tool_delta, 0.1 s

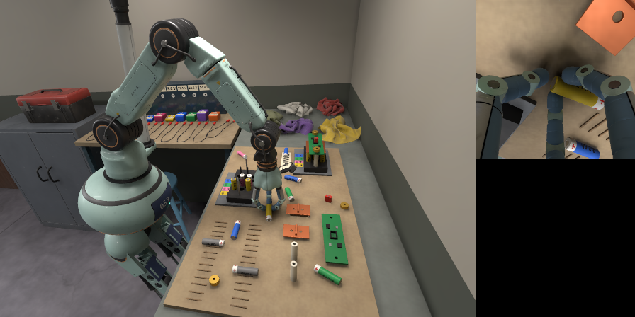R 50 576 678, 1 100 0, -13 0 -99, 19, tips 0 -17 146, 15 8 146, -16 9 146. Base. Camera 1455, -5 50 87, 100 9 0

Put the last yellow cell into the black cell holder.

R501508480501500500497t500500500i498499499m502500499
